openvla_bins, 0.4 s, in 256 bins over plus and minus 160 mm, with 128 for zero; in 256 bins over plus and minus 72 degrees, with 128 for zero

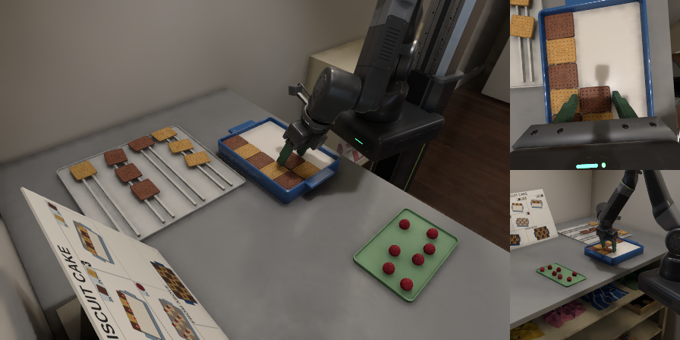R 94 -37 858, -32 58 75, 73 -35 58, 65. Base. Camera 1419, 4 -77 -64

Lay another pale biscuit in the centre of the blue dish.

106 113 114 130 121 123 167 128 128 128
